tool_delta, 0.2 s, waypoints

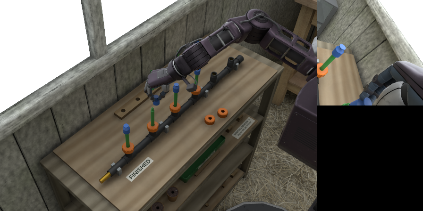R -5 846 806, -9 99 8, -100 -9 0, 7, tips 13 27 104, 20 45 105, 6 48 107, -9 36 47, -18 35 43. Base. Camera 1960, 0 74 67, 100 -1 0

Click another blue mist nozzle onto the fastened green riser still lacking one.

R505511502500500502493t501510497i499495498m499491496r501499500l500500500 B501501500
